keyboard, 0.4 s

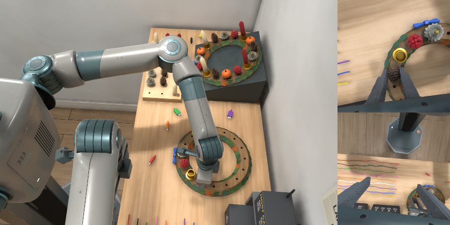R -130 714 260, 0 100 0, 14 0 99, 128. L 118 1043 411, 0 100 0, 16 0 99, 32. Base. Camera 1091, 0 82 57, 100 1 0

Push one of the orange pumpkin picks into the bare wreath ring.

L> r7 z20
